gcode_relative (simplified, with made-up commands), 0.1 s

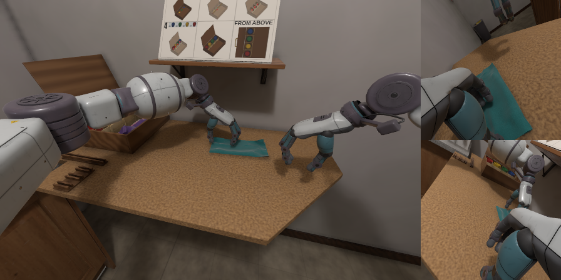R 681 -183 1007, 0 0 -100, 46 89 0, 40, tips 21 28 153, 30 88 155, 6 88 154. L 886 72 934, 3 0 -100, -1 100 0, 73, tips 22 -11 153, 30 -104 155, 6 -105 154. Base. Head 10 32. Camera 248 15 1326, 84 14 -52, 17 -99 0

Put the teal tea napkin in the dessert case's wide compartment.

T2 G91 G1 X0.0 Y0.0 Z-2.2 A0.0 B0.0 C0.0 S72.6
